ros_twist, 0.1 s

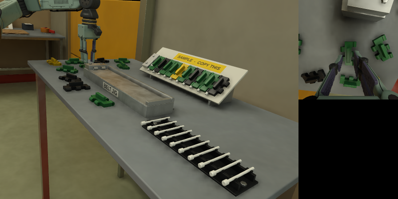R 632 26 50, 0 0 -100, -99 -14 0, 30. Base. Camera 190 -1006 269, 59 73 -34, 80 -59 11

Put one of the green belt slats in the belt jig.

twist: {linear: {x: -0.008, y: -0.013, z: -0.049}, angular: {x: 0.00, y: 0.00, z: 0.00}}
gripper: {position: 0.021}
cmd_vel: {linear: {x: 0.000, y: 0.000}, angular: {z: 0.00}}
